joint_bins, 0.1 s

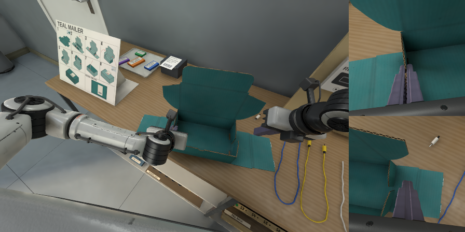R joints 58 62 -66 125 59 -76 66, 461 -223 117, 38 13 -91, -6 -98 -17, 0. L joints 61 30 -102 116 9 -82 97, 480 72 29, 71 -4 -70, -6 -100 0, 2. Torso joints 391. Base. Head 10 52. Camera 144 13 553, 61 11 -79, 17 -98 0

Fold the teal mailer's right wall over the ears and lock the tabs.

116 152 130 134 125 158 125 0 128 128 128 128 128 128 128 1 128 128 128 128 128 128
